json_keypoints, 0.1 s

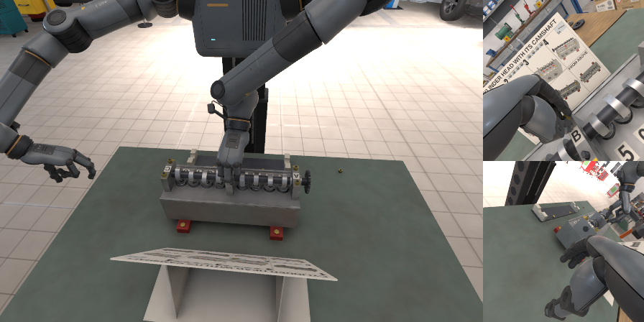R 474 -462 184, 1 0 -100, -34 94 0, 72, tips 17 2 124, 28 91 125, 6 91 125, -13 40 67. L 447 -2 193, 1 1 -100, -99 15 0, 5, tips 17 -36 123, 24 -57 125, 6 -58 123, -14 -43 56. Base. Camera 912 87 704, -72 -8 -69, -9 100 -2
{"right": {"points": [473.1, -461.8, 304.0, 489.7, -505.0, 184.0, 458.6, -418.2, 183.9], "thumb": [16.6, 2.3, 123.8], "index": [27.6, 90.9, 124.7], "middle": [5.6, 91.0, 124.6], "ring": [-13.1, 40.1, 66.9]}, "left": {"points": [446.1, -3.7, 313.4, 434.5, -0.4, 193.4, 459.1, -4.2, 193.5], "thumb": [17.2, -35.9, 122.8], "index": [24.4, -56.9, 125.0], "middle": [5.6, -57.7, 123.0], "ring": [-13.6, -43.0, 56.2]}, "base": [0.0, 0.0, 0.000]}

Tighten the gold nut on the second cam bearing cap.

{"right": {"points": [472.7, -461.0, 304.6, 489.3, -504.1, 184.7, 458.3, -417.7, 184.5], "thumb": [16.7, 2.6, 123.7], "index": [28.0, 90.8, 124.6], "middle": [5.6, 90.7, 124.5], "ring": [-13.2, 40.0, 66.4]}, "left": {"points": [447.1, -2.0, 313.2, 437.4, 0.4, 193.2, 457.2, -2.4, 193.2], "thumb": [17.2, -39.9, 121.8], "index": [24.4, -53.9, 124.0], "middle": [5.6, -56.7, 123.0], "ring": [-13.5, -43.1, 56.1]}}
